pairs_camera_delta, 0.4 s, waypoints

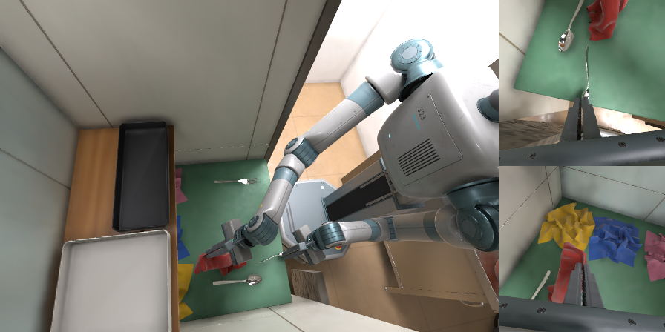R -134 302 846, -66 47 58, -33 -88 34, 4. L 150 359 988, -46 52 72, -46 -83 30, 4. Base. Camera 1850, 12 -40 -91

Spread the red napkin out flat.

R: position x=+24 y=-25 z=-16 rotation rx=-1.4 ry=-2.8 rz=+5.0 grip=+2 | L: position x=-1 y=+0 z=+0 grip=-3
